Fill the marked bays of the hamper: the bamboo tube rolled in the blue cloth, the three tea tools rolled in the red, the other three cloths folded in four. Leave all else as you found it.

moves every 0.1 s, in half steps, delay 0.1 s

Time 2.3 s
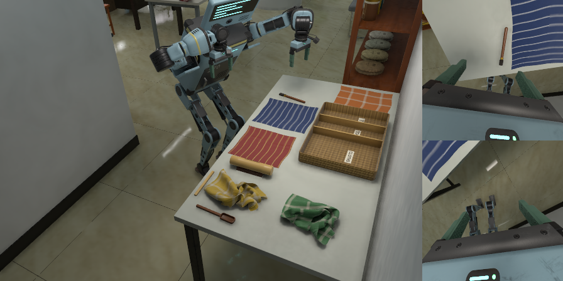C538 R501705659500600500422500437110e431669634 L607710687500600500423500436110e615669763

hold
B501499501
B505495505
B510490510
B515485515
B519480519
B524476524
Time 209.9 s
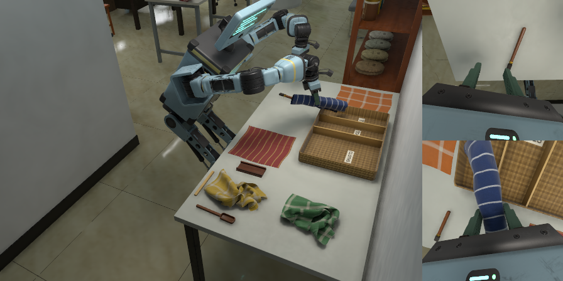C538 R617730617525597499498500400046e535677582 L610722697500600500433500425050e596676773

R526498490499530498500
R527498492500532500500e517498534
R525498492500532500500e516496535
R522498491499530498500
R521498492499530498500
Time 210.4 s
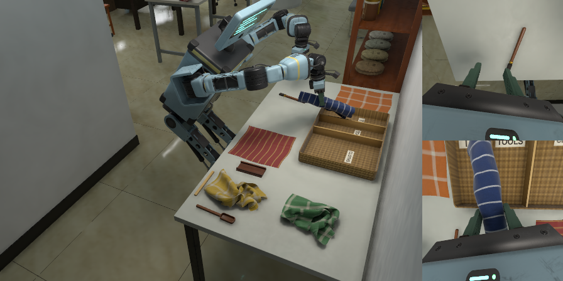C538 R624730614524597492469500405046e539677591 L610722697500600500433500425050e596676773

R517500493500528500500
R512498498499518498500
hold
hold
R499498498500500500500
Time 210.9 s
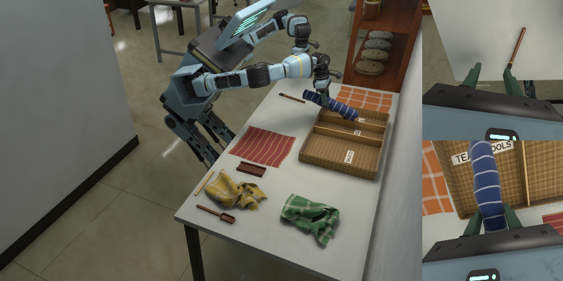C538 R627730613523596488454500411046e541678595 L610722697500600500433500425050e596676773

hold
hold
hold
hold
hold
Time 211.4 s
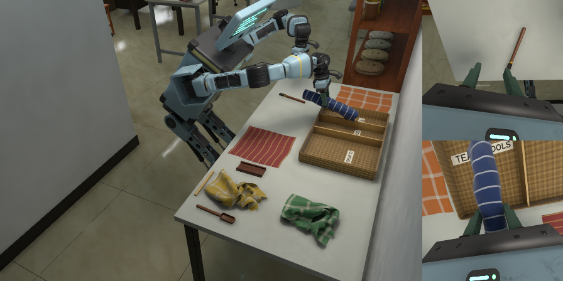C538 R627730613523597488454500411046e541678595 L610722697500600500433500425050e596676773

hold
hold
hold
hold
R501500502500500500490
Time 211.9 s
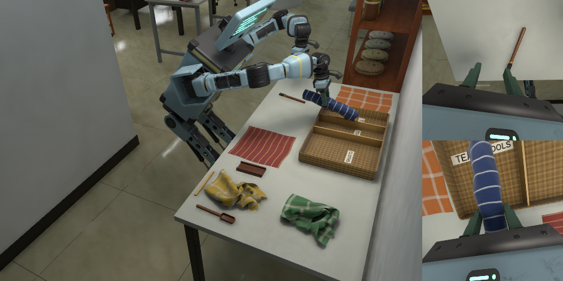C538 R627730613523597488454500411046e541678595 L610722697500600500433500425050e596676773

R506500504498500494500
R513500506496500489500
R520500507492500486500
R525500510492500486500
R526500511492500486500
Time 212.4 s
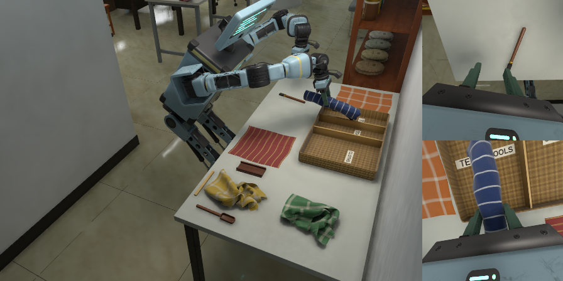C538 R630731614530594484454500411046e542678596 L610722697500600500433500425050e596676773

R525500510492500486500
R521500509492500486500
R518498508495500487500
R510498505497500493500
hold
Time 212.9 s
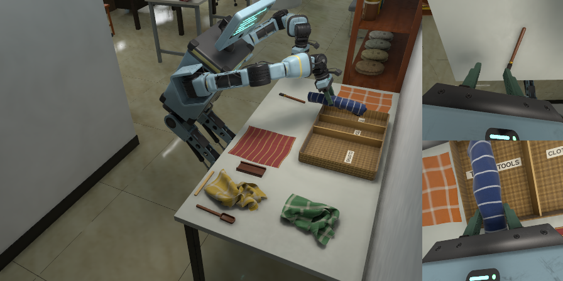C538 R636731617541589479454500411046e543678598 L610722697500600500433500425050e596676773

hold
hold
hold
hold
hold
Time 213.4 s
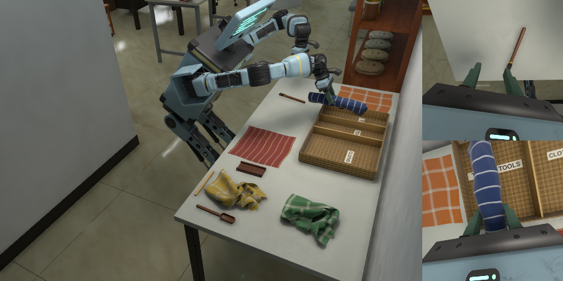C538 R636731617541589479454500411046e543678598 L610722697500600500433500425050e596676773

R500498500499500498500 B502500500
B503501500
B504502500
R500500500 B506503500
B507503500
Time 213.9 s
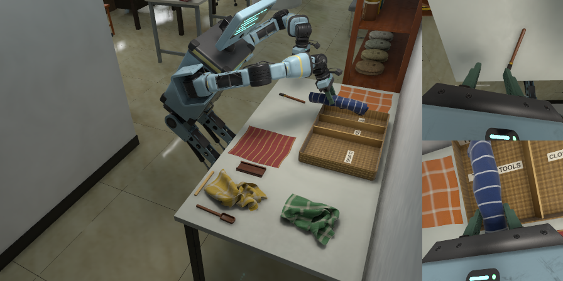C538 R638731617542588479454500411046e544678597 L611722697500600500433500425050e598676773

B508503500
L500500500 B508504500
B509504500
B509504500
B509504500
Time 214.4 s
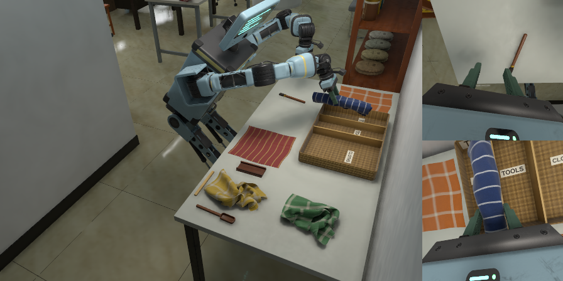C538 R642731617542588479454500411046e549678597 L616722697500600500433500425050e602676772

B509504500
B510504500
B509504500
B508504500
B507504500
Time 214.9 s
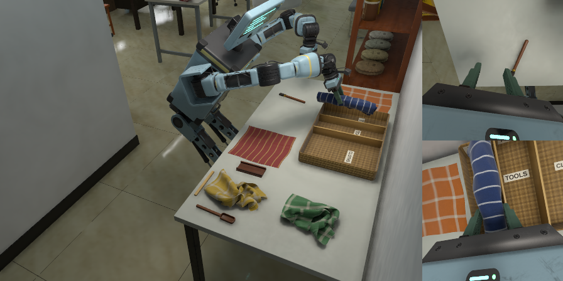C538 R648731616542588479454500411046e555678597 L622722696500600500433500425050e608676772

B506503500
B505502500
B504501500
hold
hold
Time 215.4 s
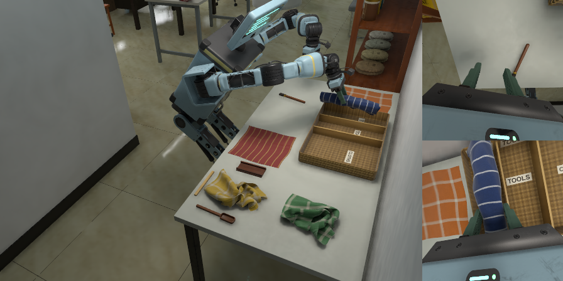C538 R651731616542588479454500411046e557678596 L625722696500600500433500425050e610676772

B501501500
B503502500
B505502500
B506503500
B508503500
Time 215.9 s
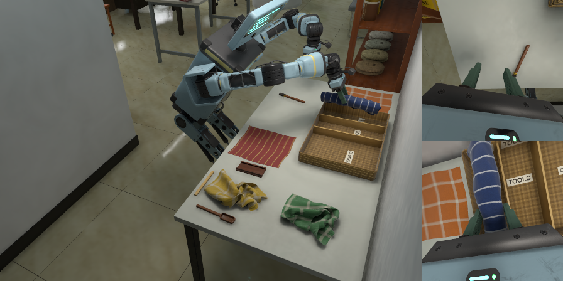C538 R653731616542588479454500411046e559678596 L626722696500600500433500425050e612676772

B509504500
B509504500
B509504500
B509504500
B508504500
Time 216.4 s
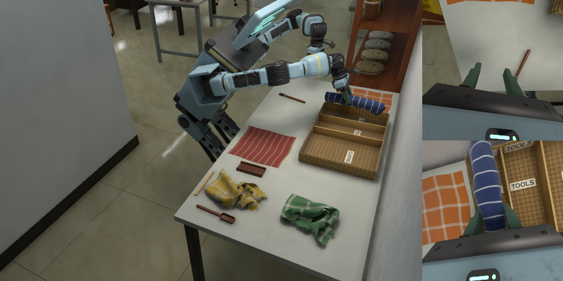C538 R658731616542588479454500411046e564678596 L631722696500600500433500425050e618676771

B506503500
B505502500
hold
B501501500
hold
